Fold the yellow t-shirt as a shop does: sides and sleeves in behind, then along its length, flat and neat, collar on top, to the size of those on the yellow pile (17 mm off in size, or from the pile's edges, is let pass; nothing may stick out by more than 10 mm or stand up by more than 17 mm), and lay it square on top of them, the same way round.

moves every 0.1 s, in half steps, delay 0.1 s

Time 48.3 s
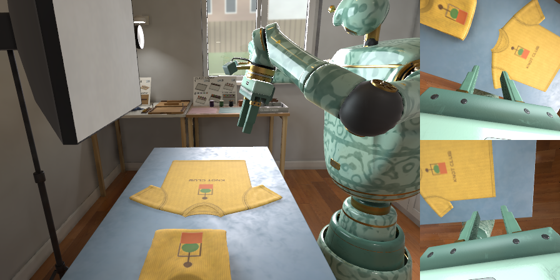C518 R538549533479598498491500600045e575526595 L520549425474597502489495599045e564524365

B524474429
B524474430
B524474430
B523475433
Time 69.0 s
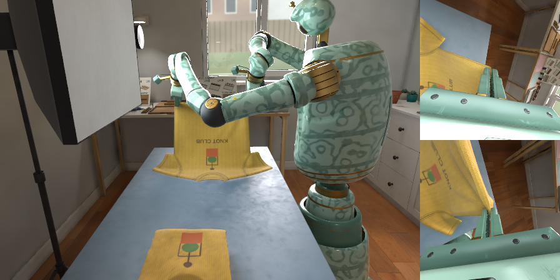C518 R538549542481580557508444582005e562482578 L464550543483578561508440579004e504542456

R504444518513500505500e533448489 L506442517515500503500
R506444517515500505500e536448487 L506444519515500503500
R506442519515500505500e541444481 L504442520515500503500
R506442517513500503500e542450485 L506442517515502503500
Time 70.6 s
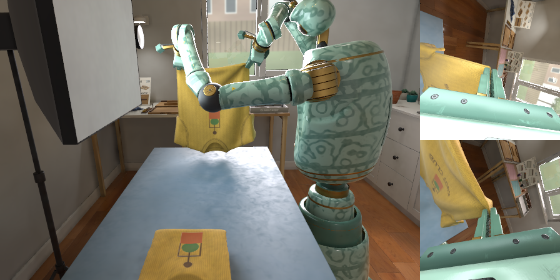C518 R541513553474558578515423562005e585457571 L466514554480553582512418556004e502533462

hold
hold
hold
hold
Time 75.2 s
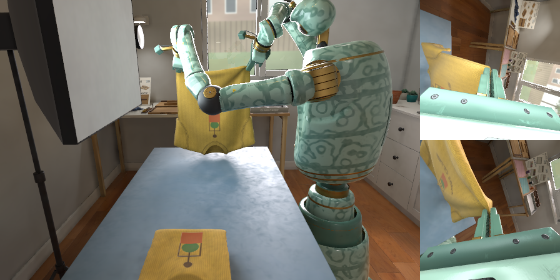C518 R541517545474566570513431571005e582458570 L466517546481557580512421560004e502534455

R502514461484498499500 L503514463494500499500
R500516461484498499500 L500516461492500500500
R501522463484498499500e476518501 L501522463492500500500
R501528465483498497500 L501528465492498502500
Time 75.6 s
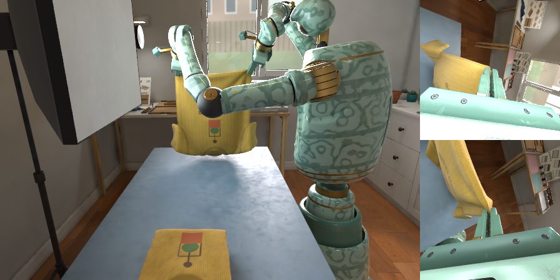C518 R541520538473573563512438577005e580460568 L466520539481561577512423563004e502535450

R501532465483498497500 L501530465493498504500
R499532465485498497500 L499530465492498502500
R501532465483498497500 L501530465492498502500
R501532465484498499500 L501532465492498502500
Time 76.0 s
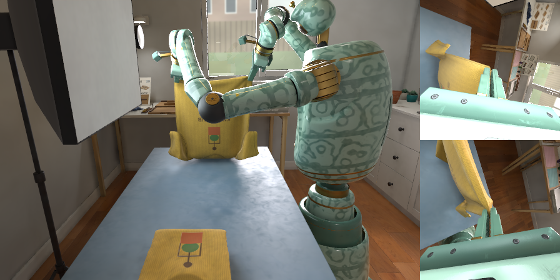C518 R540527529474581552510448585005e573466568 L466527531479565573512428568004e504539442

R501532465484498499500 L499530465490498502500
R501530465483498497500e472532502 L499530465490498502500
R501530465483498497500 L501530465493498504500
R501530465483498497500 L501532465493498504500
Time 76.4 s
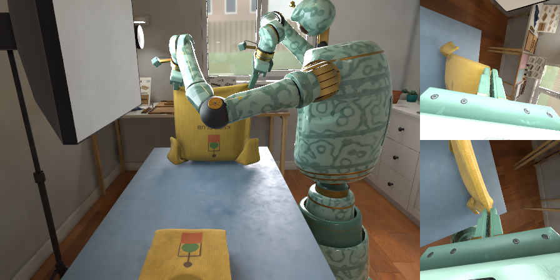C518 R540533523475587543508458590005e569470568 L466533524477569569512432572004e505540437

R501530465485498497500 L501528465492498502500e511516475
R501530465483498497500 L501530463490498502500
R501530465484500499500 L499530465492498502500
R499528467485500499500 L499528467493498504500
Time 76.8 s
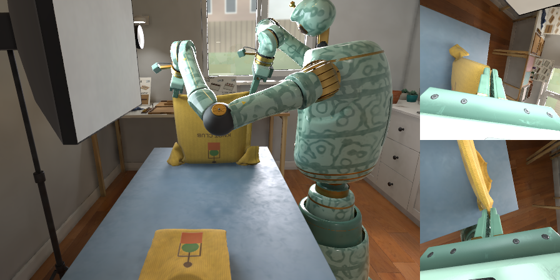C518 R540541514476592531506470595005e563478568 L466541516474573564512437577004e508544429

R500518480489498498500 L500518480
L501504494498500500500
R502500500
R502498500
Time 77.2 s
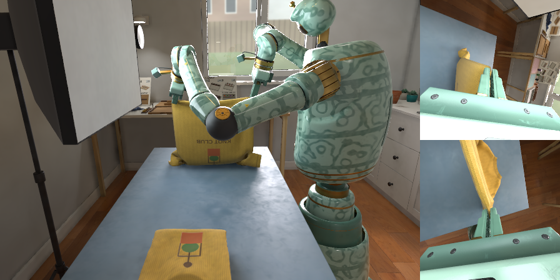C518 R540544511477594525505476597005e561481568 L465544512473574562512439578004e509545427

hold
hold
L502498500
hold
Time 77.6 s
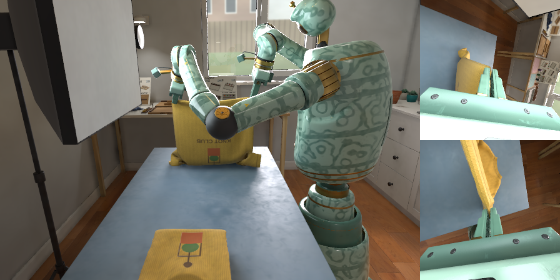C518 R540544511477594525505476597005e561480568 L465544512473574562512439579004e509545427

hold
hold
hold
hold
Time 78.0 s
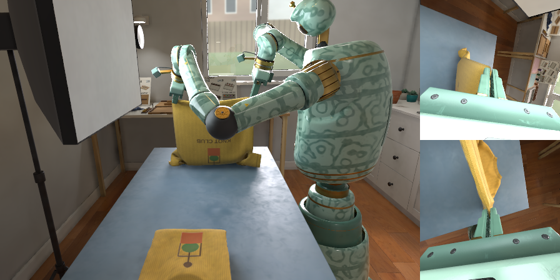C518 R540544511477594525505476597005e561480568 L465544512473574562512439578004e509545427

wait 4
R502500502
R501500504 L501498506 B500501502
R502498508500502500500 L501498514500502500500 B499501504
R502498512500504500500 L502500520 B499502506
R504498518500504502500e501502514 L503500526500504500500 B498503509
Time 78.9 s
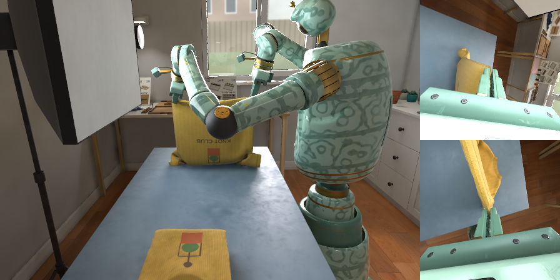C518 R540544511477594525505476597005e561480568 L465544513474574562512439578004e509545427

R502500522500504500500 L502498530500504500500 B498504511
R500500524500506500500 L503498536500506500500 B497504512
R503498528502506500500 L504498544500506502500 B497505514
R503498532502506500500 L504498550500506502500 B497506516
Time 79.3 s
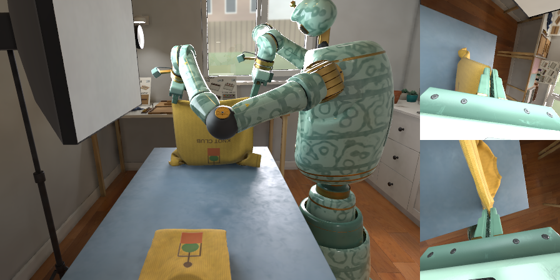C518 R540544511477594525506476597005e560480569 L465544513474574562512439579004e509545428

R503498534500508500500 L504498552500506500500 B497506518
R503500536500508500500 L502500556500508500500 B496506520
R503500540500508500500 L504498562500508500500 B495507521
R505498542500508500500e508498537 L507498564500508500500 B495508521
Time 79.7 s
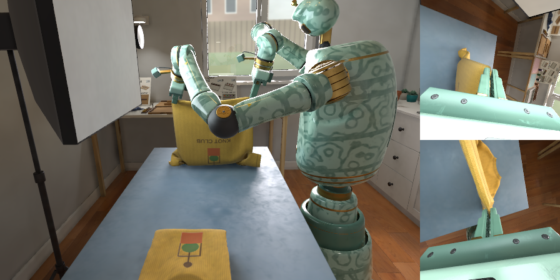C518 R540544511476594525505475597005e558479568 L465544513473574561512439579004e511544428

R504498542500510500500e508500539 L506498566500510500500 B496508522
R504500544500510500500e509500539 L506500570500510500500 B496508524
R503500546502510500500e511498539 L503500572500510502500 B495508524
R506498548502510500500 L505498572502510502500 B495508524
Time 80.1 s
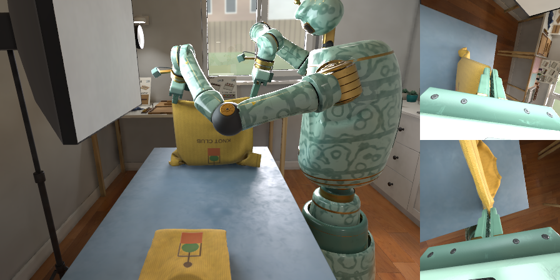C518 R540544511476594525505476597005e555479568 L465544513474575561512440579004e514542429

R507498546500510500500 L508496572502510500500 B495508524
R504500546500510500500 L505498572500508500500 B495508524
R502500546500510500500 L503500570500508502500 B495508524
R503498544500510500500 L506498566500508502500 B495508523
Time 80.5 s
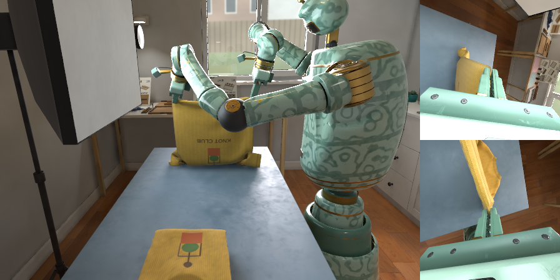C518 R540544511476594525506475597005e553478568 L465544513474575561512439579004e519540431

R504498542500510500500 L507496566500508500500 B495508523
R505498542502508500500e512502541 L506498564500508500500 B495507522
R503498540502508500500 L503500560502508502500 B496507520
R503500536500508500500 L503500557502508500500 B497507519
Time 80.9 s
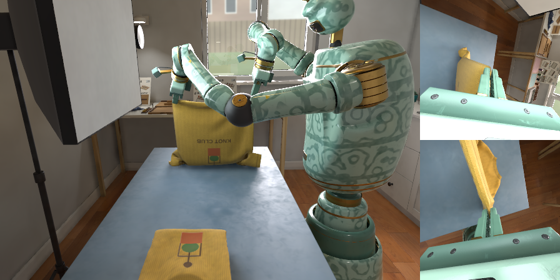C518 R540544511476594525506475597005e552478568 L466544513473574561512439579004e524536432

R503500532500508500500 L505500551500508500500 B497506518
R502498531500506500500 L503498545500506500500 B497505516
R504498529500506500500 L504498543500504502500 B497505514
R504500525 L505498537500504502500 B497504512
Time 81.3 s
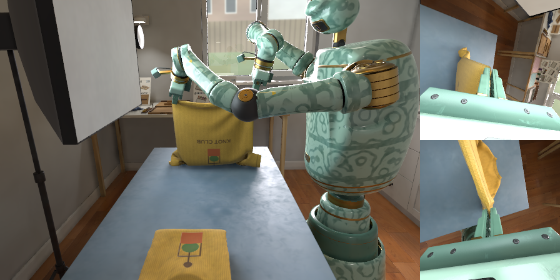C518 R540544511476594525506476597005e552478568 L465544512474574562512439579004e528533433

R503500519502504500500 L502498529500504500500 B497503510
R502498514 L502498523 B498503508
R502498511500502500500 L503498517500502500500 B499502506
R501498506 L500498510 B500501504
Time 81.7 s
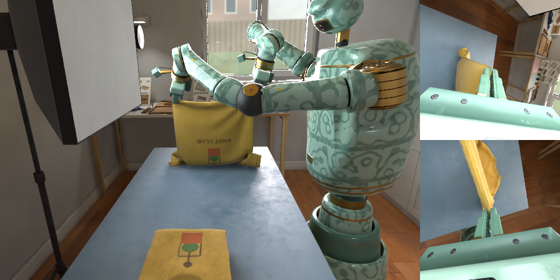C518 R540544511476594526506475597005e552478568 L466544513474574561512439579004e530531434

hold
L502498502
hold
hold
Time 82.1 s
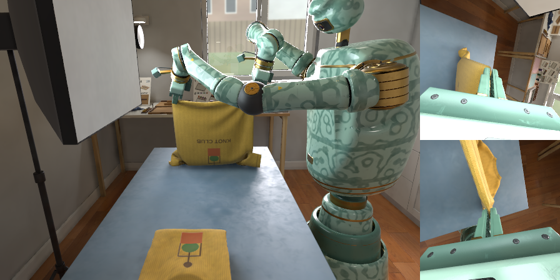C518 R540544511476594525505475597005e551478568 L465544513473574561512439579004e531530435

hold
hold
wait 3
R500502498 L500500498
R502512488 L502512488
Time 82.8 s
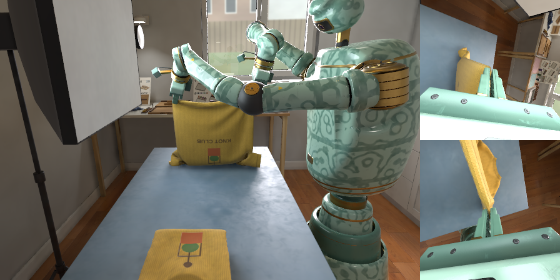C518 R540544511476594525505475597005e551478568 L465544513473574561512439579004e531530435

R502522476498500498500 L502524476498500500500
R500528467 L500530467
R500530467 L500530469
R502530470498500498500 L500530469
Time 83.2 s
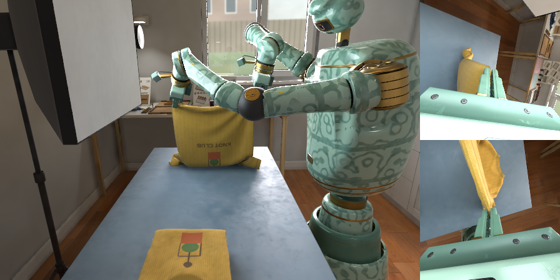C518 R540549506477594525505476597005e547481561 L465549508473575561512440579004e530536429

R502530470 L502528470498500500500
R500530469498500500500 L502530470
R502530470498500500500 L502530470498500498500
R502528470498500498500e478526474 L502530470498500498500
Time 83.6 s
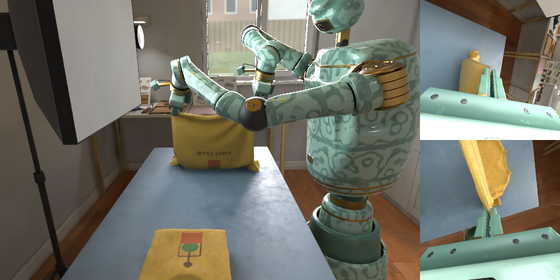C518 R540555499478595524505476597005e543484554 L465556501474576560511441580004e531541424

R502528470496500497500 L502528470
R500530469 L501530472498500500500
R501530472498500500500 L500530469
R501530472498500498500 L502528470498500500500
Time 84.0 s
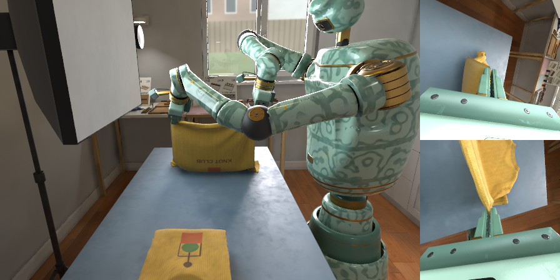C518 R540561494480595523505477597005e540489550 L465562496474576559511441580004e532545420

R502528470 L502530470
R502530470498500498500 L501530472498500500500
R500530469 L500530469498500500500
R500530469498500498500 L502530470
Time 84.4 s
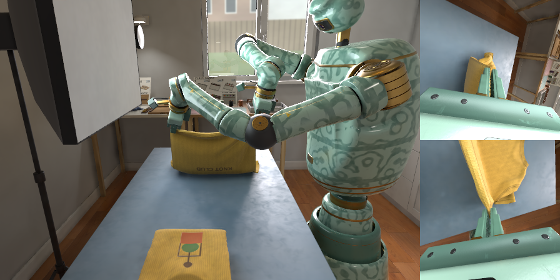C518 R540569487482596522504478597005e536494541 L465569488474577558510443581004e534550414

R502528470 L502530470498500500500
R502528470496500499500e490532478 L502530470
R502530470496500499500 L502528470498500500500
R502530470498500498500 L500530469
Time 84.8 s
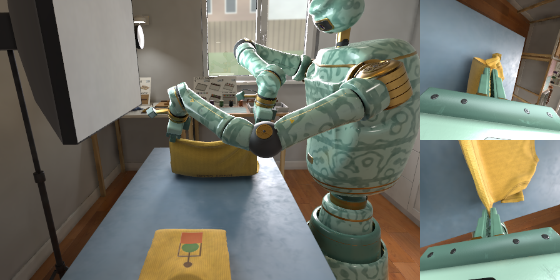C518 R539575480483596521504479598005e534501535 L466576482475578557510443582004e536555410

R500528469498500498500 L499528471498500500500
R502530470 L502532468
R502532470496500499500 L502532468498500498500
R500532467496500499500 L500532465
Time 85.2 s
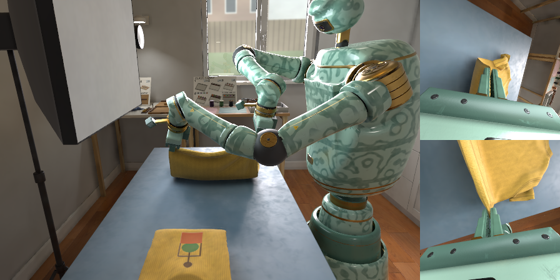C518 R539581474484597521504480598005e534505530 L465582476475579556510444582004e537557407

R500532465496500497500 L500532467498500500500
R500532465 L500532467
R502532468496500497500e500538476 L500532465496500499500
R500532467e502538480 L500532467
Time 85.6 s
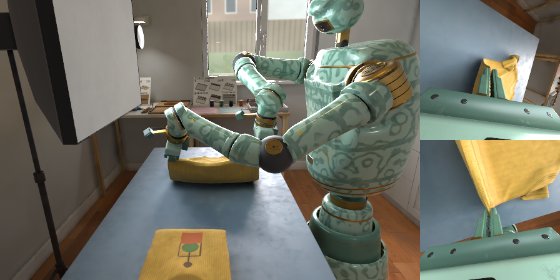C518 R539589466486597519504482598005e534513523 L465590468476580555510445583004e540560402

R500532467496500499500e502538476 L500532469498500500500
R502534468496498499500e505534474 L500534465
R500532467496500497500e504532476 L500532465498500500500
R500530465 L500530467498500500500
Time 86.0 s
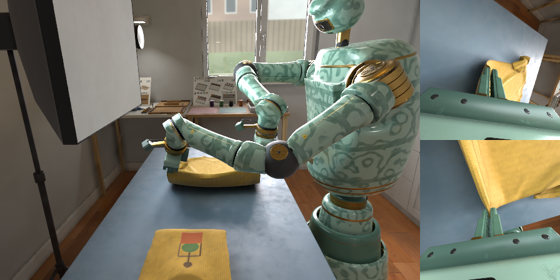C518 R539595460487598517503484599005e534519519 L465596462476581554510446584004e542562400

R502532468496500499500 L502532468
R500532467496498499500 L500530467498500500500
R500532467496500497500 L500532467
R500526467496500497500 L500528467496500499500
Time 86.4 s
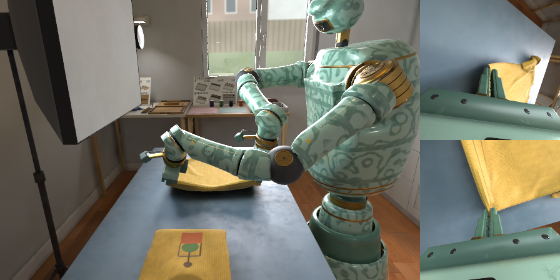C518 R539603452489598515503486599005e537527512 L465604454477581553509447585004e544565397

R500522467494500497500 L500524467494498497500
R502520470494500497500 L500520469
R502520470494500497500 L500518469496500499500
R500520469494500497500 L502520470494500499500
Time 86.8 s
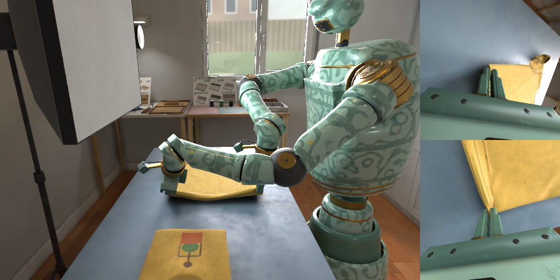C518 R539608446492599512503489599005e539533507 L465609447478583551508450586004e545565396

R501520472494500497500 L501520472
R501512482 L501512482
L501502494498500500500
R500498500498500500500
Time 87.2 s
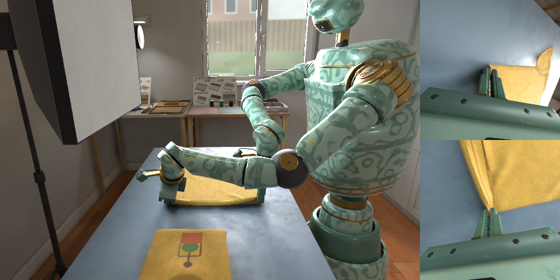C518 R538612441494599509503491600005e541536505 L464613442478584549508452587004e546565395

hold
hold
hold
R502500500
R502500500500500500530 L500498500500500500531
